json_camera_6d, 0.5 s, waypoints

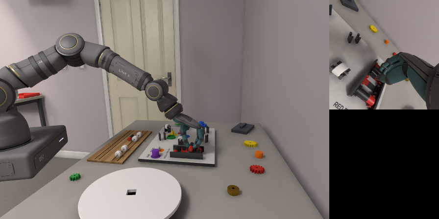R 90 118 682, 4 98 22, 97 1 -24, 8, tips 13 29 104, 20 49 105, 5 50 105. Base. Camera 319, -5 -97 -22
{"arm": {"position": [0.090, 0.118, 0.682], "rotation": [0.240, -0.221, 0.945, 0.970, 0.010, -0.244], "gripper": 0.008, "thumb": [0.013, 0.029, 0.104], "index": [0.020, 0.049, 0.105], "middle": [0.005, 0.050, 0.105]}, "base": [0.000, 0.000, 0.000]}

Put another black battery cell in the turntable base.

{"arm": {"position": [0.090, 0.127, 0.683], "rotation": [0.248, -0.212, 0.945, 0.968, 0.012, -0.251], "gripper": 0.000, "thumb": [0.014, 0.046, 0.098], "index": [0.018, 0.041, 0.102], "middle": [0.005, 0.041, 0.101]}, "base": [0.000, 0.000, 0.000]}
